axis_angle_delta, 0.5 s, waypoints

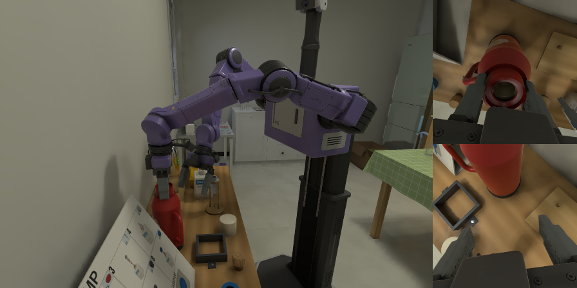R 526 24 153, 41 34 -85, 64 -77 0, 94. L 634 110 209, 0 -1 -100, -17 -99 1, 53. Base. Camera 694 763 564, -32 -90 -31, -94 34 -1

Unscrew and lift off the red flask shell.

right position: 0.2 0.0 -0.1; rotation: -0.18 0.98 0.03 0.1
left position: 0.1 0.1 -0.4; rotation: 0.01 0.00 1.00 68.1; gripper: 4.3
